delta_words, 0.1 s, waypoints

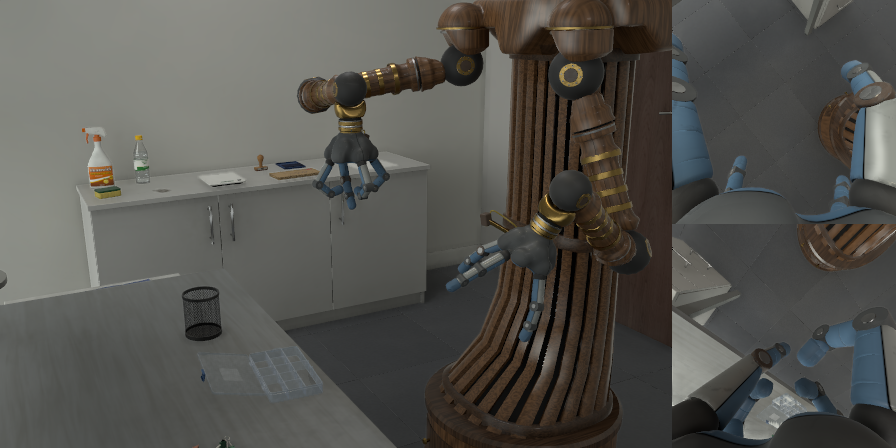R 29 440 1748, 0 100 0, 42 0 -91, 14, tips 0 0 179, 35 0 132, 0 34 132, -35 0 132. L 322 580 1434, -48 86 15, -43 -38 82, 195, tips 0 110 179, 146 0 157, 0 -110 179, -146 0 157. Camera 667, -1 27 96, 100 3 0

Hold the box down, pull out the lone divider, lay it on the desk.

R right 0 tipaway 0 open 1t500500500i500500500m500500500r500500500 L left 7 down 6 near 9 tipnear 1 ccw 1 tipleft 3t500500500i500500500r500500500
